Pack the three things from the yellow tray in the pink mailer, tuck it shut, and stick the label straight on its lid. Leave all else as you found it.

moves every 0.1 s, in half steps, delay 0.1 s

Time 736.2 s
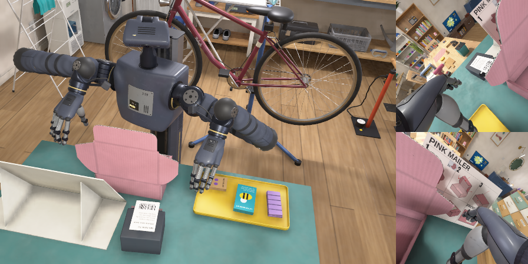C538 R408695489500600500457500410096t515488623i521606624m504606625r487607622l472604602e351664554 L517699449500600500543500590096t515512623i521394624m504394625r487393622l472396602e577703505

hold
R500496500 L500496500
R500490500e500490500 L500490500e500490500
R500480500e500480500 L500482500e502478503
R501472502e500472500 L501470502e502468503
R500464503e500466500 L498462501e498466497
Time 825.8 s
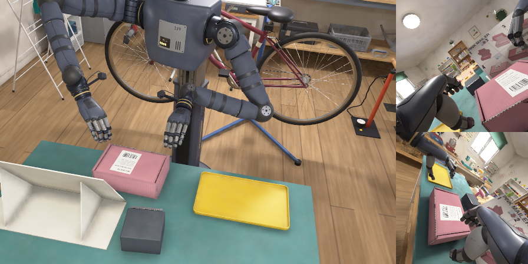C538 R427704502509599489567486427070t515504624i521589626m504590625r487589622l472591609e373616581 L491705494488582445518557581071t515496625i521411625m504410625r488410621l473411609e580699544

hold
hold
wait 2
L501502502
hold
hold
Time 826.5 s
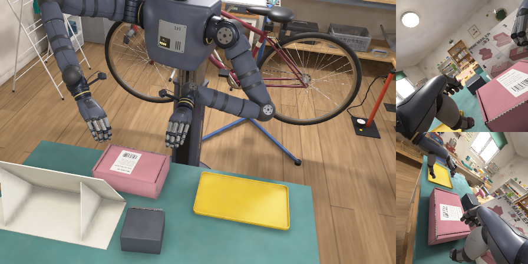C538 R427704502509599489567486427070t515504624i521589626m504590625r487589622l472592608e373616581 L492705493487583446518556581071t515496625i521411625m504410625r488410621l473412609e581698544

hold
hold
hold
hold
hold
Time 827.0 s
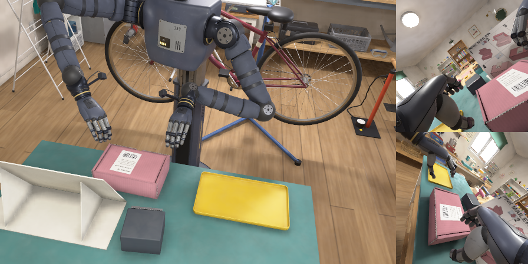C538 R427704502509599489567486427070t515504624i521589626m504590625r487589622l472592608e373616581 L492705493487583445518556581071t515496625i521411625m504410625r488410621l473412609e581698544

hold
hold
hold
hold
hold
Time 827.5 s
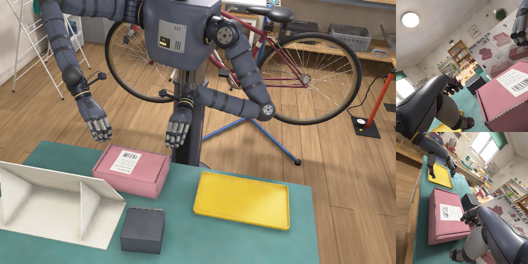C538 R427704502509599489567486427070t515504624i521589626m504590625r487589622l472592608e373616581 L492705493487583445518556581071t515496625i521411625m504410625r488410621l473412609e581698544

done
